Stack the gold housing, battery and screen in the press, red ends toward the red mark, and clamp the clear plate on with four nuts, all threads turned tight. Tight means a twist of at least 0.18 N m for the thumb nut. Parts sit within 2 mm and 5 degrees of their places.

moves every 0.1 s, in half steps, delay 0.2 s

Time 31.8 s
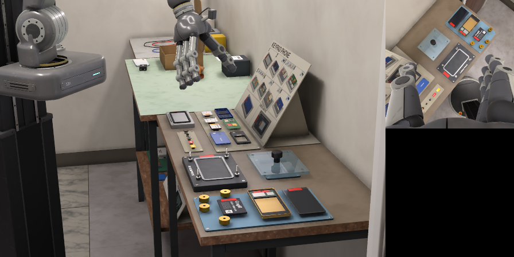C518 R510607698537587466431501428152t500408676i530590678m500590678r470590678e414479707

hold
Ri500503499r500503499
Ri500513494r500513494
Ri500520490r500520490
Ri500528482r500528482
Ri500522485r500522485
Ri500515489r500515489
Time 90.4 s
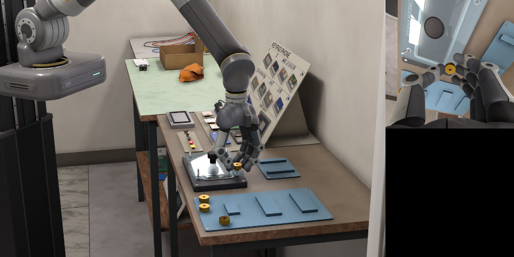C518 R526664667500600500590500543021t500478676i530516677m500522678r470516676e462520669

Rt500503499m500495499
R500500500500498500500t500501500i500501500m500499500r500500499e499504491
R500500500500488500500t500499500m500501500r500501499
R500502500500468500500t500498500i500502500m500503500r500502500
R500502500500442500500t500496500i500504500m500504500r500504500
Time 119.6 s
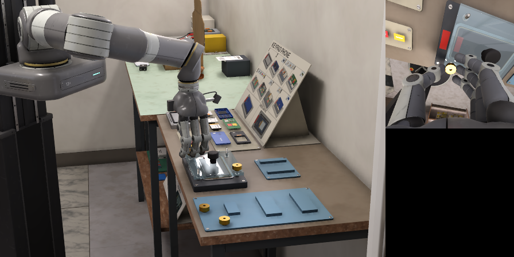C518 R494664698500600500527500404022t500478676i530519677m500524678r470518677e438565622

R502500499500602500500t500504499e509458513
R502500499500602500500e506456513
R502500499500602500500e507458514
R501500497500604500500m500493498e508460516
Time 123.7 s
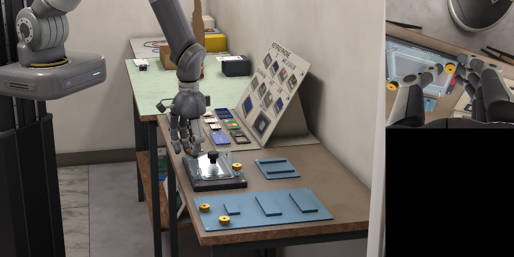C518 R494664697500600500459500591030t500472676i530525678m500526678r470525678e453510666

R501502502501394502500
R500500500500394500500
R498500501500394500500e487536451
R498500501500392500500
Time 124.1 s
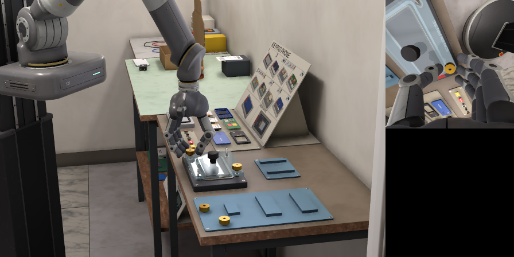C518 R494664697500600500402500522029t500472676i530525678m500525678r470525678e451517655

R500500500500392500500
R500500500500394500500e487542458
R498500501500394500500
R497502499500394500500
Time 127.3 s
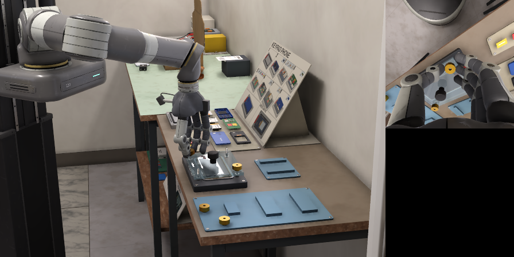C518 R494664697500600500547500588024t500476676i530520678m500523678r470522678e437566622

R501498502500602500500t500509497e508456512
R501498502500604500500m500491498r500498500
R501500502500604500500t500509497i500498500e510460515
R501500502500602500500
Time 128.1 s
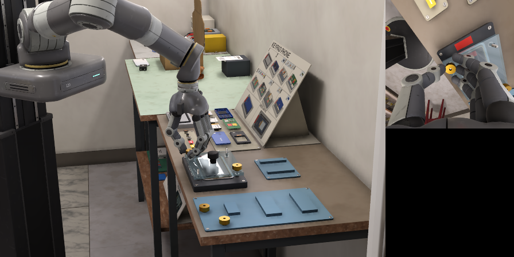C518 R494664698500600500588500452021t500479675i530513676m500523678r470516676e441548629

R502500499502602499500t500508498m500491498e508462523
R502500499500602500500t500507498i500501501
R502500499500602500500r500501501e509462528
R502500499500604500500t500507498m500492498
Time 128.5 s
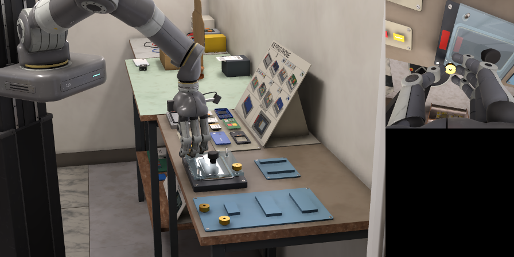C518 R494664698500600500537500407021t500478675i530513676m500523678r470516676e444539634

R499500498500606500500t500506498i500501500m500493498e510460532
R499500498500606500500t500505498m500494498r500501500
R499500498500608500500t500504499i500501500r500501500e510462537
R499500498500608500500i500501500
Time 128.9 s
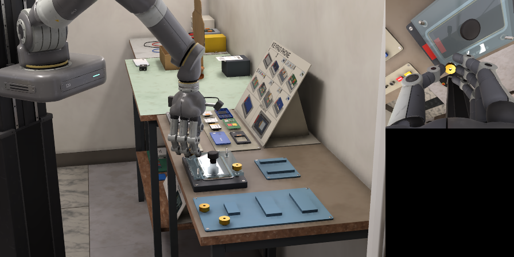C518 R494664698500600500450500413021t500478675i530514677m500523679r470517677e446530641

R499500498500608500500
R499500498500608500500t500505498e511464545
R499500498500608500500
R499500498500608500500t500506498m500494498
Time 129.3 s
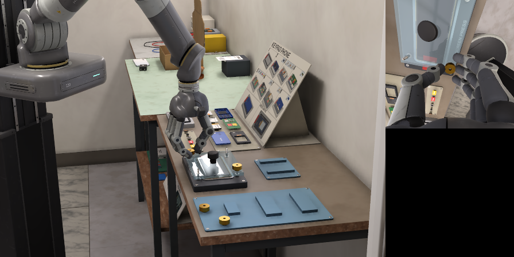C518 R494664697500600500402500478022t500477676i530515677m500523678r470518677e449521651

R500500500500606500500e511472548
R498500501500606500500t500507498i500499500m500493498
R497500499501608502500r500499500
R498500501501608502500
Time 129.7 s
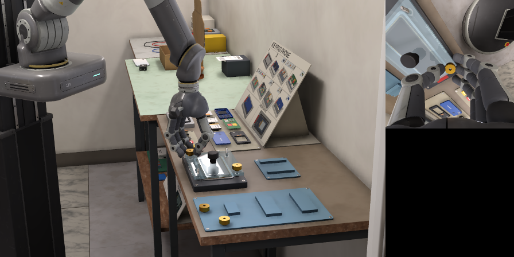C518 R494664697500600500412500548022t500477675i530516677m500523678r470518677e451513661

R498500501500608500500
R498498501500606500500t500506498
R498498501498606501500
R498500501498606501500i500501500r500501500
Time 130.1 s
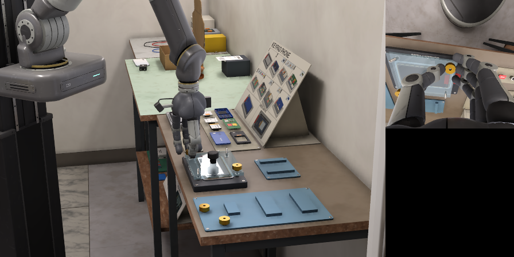C518 R494664697500600500487500599022t500478675i530515677m500523678r470517677e453508673

R498500501500608500500t500505498
R498500501500590500500
R500498500500546500500
R501498502500512500500t500506498
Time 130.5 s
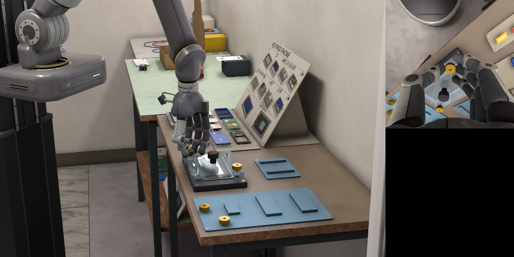C518 R494664697500600500564500577022t500478675i530515677m500523678r470517677e455505685

Rt500507498i500499500r500499500
R500500500m500492498
Rt500504499m500495499
R500498500500496500500t500501500i500501500m500499500r500501500
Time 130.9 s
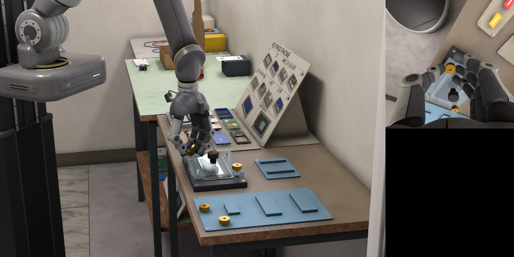C518 R494664697500600500579500562022t500478675i530515677m500523678r470517677e455504687

R500500500500486500500t500499500i500502500m500501500r500502500
R500500500500468500500t500497500i500504500m500503500r500504500
R500500500500444500500t500496499i500504500m500503499r500504500e496506469
R500500500500416500500t500497500m500503500
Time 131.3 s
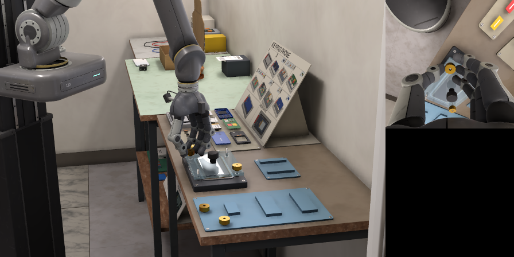C518 R494664697500600500573500568024t500477676i530516677m500524679r470518677e455504687

R502500499500400500500i500502500m500501500r500502500
R502500499500394500500i500504500r500503500
R500500500500392500500i500505501m500499500r500503501
R500500500500394500500
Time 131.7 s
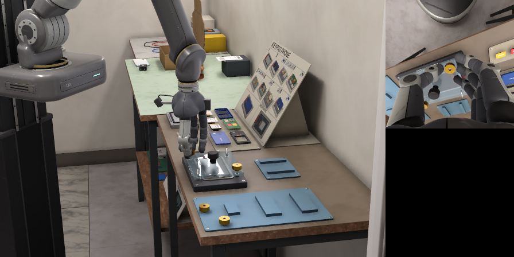C518 R494664697500600500526500596030t500474676i530519677m500527678r470521677e454506679

R500500500500394500500i500503501r500502501
R500500500500394500500e489528440
R500500500500394500500
R500500500500394500500
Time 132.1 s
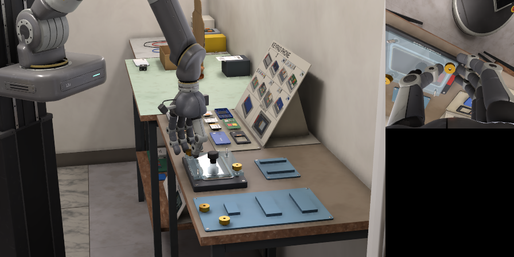C518 R494664697500600500438500579029t500473676i530524678m500526678r470524678e452510668

R500500500500394500500t500499500
R500502500500392500500e488538446
R500502500500392500500
R500500500500394500500
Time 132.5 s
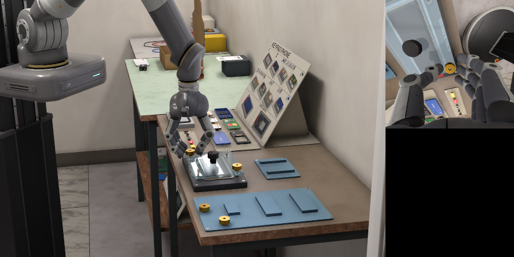C518 R494664697500600500400500508029t500473676i530525678m500526678r470525678e450517656

R499500503500394500500e489542455
R498500501501392502500
R499500498501392502500
R500500500500394500500e487540463
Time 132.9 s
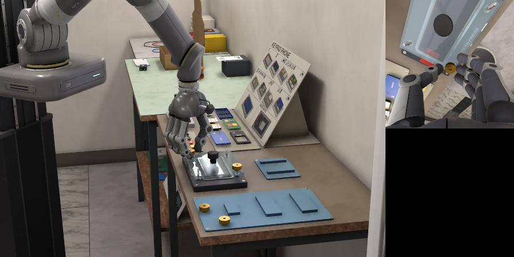C518 R494664698500600500426500432030t500472676i530525678m500526678r470525678e447526645

R499500503500394500500
R497500499500396500500e487542466
R497500499500398500500
R500502500500398500500e487540470
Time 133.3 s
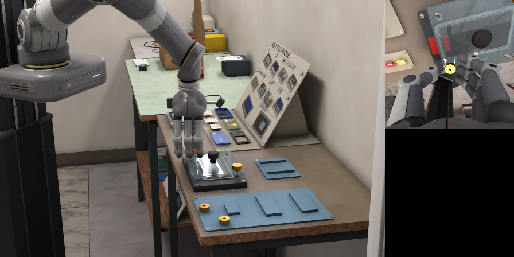C518 R494664698500600500489500401030t500472676i530525678m500526678r470525678e445535637

R500502500500398500500
R499500498500398500500e488544475
R500498500500398500500
R500500500501398502500e491546479
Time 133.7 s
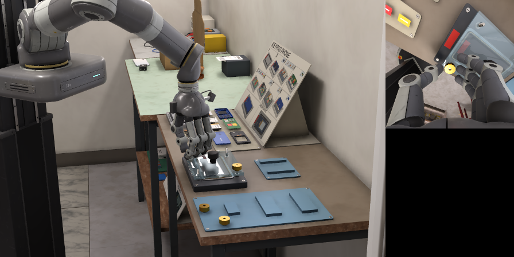C518 R494664697500600500570500429030t500472676i530525678m500526678r470525678e442544631

R500502500500398500500
R499502498500398500500e487542480
R497500499500396500500e490546485
R500500500500396500500
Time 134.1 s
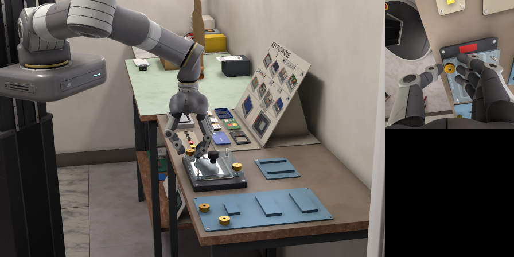C518 R494664697500600500600500499030t500472676i530525678m500526678r470525678e440553626

R502500499500398500500e493542490
R502500499500398500500e489546488
R500500500500398500500e492544491
R500500500497426499500
